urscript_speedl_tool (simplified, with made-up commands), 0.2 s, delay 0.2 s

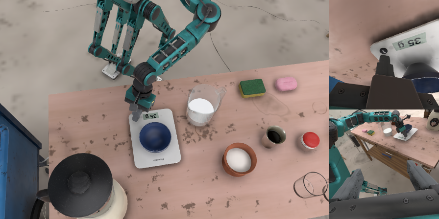R -429 707 893, 78 45 -44, -53 9 -84, 94. L -61 1017 448, -17 93 -32, 88 0 -47, 0. Camera 1065, 4 90 43, 100 -4 0

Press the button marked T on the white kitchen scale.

right: speedl(in_tool([0.000, 0.000, 0.000, 0.00, 0.00, 0.00]), a=5)
right: rq_move(0)
left: speedl(in_tool([0.007, -0.005, 0.026, 0.00, 0.00, 0.00]), a=5)
left: rq_move(255)
